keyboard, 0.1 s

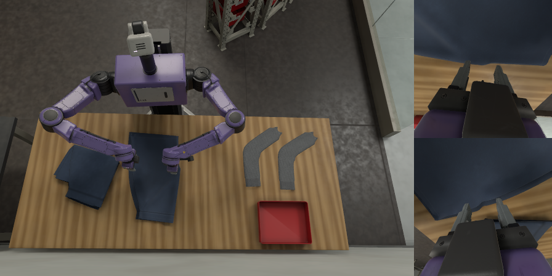R -336 1398 338, 0 100 0, -8 0 -100, 59. L -119 1396 322, 0 100 0, 7 0 100, 56. Base. Camera 2274, 3 94 33, 100 -4 0

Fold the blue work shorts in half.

R> d1 f8 s1 x3 L> a1 f9
